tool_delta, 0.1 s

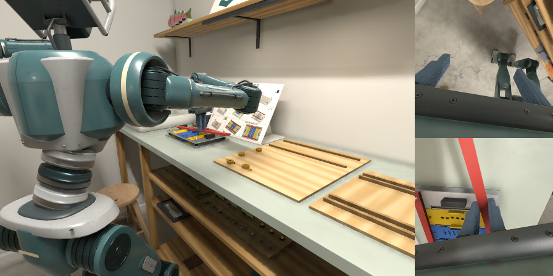R -33 238 989, 1 100 0, -60 0 -80, 15. L -617 92 1051, 0 100 0, 96 0 -29, 110. Base. Camera 327, -1 28 96, 100 3 0

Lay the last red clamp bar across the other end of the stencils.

R438489499500499512493 L500500500 B500500500
